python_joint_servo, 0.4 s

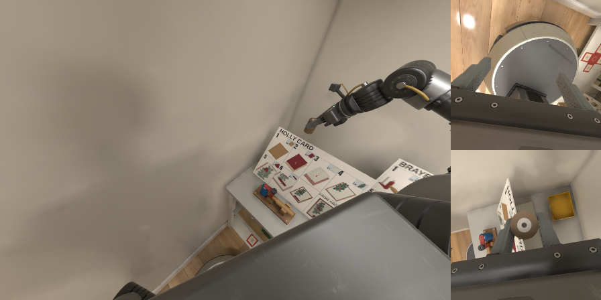R joints 128 93 -117 107 -68 4 -93, 460 -566 1161, 52 18 -84, 32 -95 0, 38. L joints 17 -9 137 44 13 -39 -121, 114 251 503, 11 -23 -97, 36 -90 26, 110. Torso joints 877. Head -22 49. Camera 123 -29 1571, 61 -25 -75, -37 -93 0
right.servo_j([2.233, 1.628, -2.041, 1.872, -1.188, 0.063, -1.618])
right.gripper.move(0.038)
left.servo_j([0.301, -0.158, 2.400, 0.770, 0.227, -0.678, -2.112])
left.gripper.move(0.110)
torso.move(0.877)
head.move(-0.381, 0.849)

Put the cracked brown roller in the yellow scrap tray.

right.servo_j([2.095, 1.550, -2.137, 1.646, -0.960, 0.119, -1.739])
right.gripper.move(0.032)
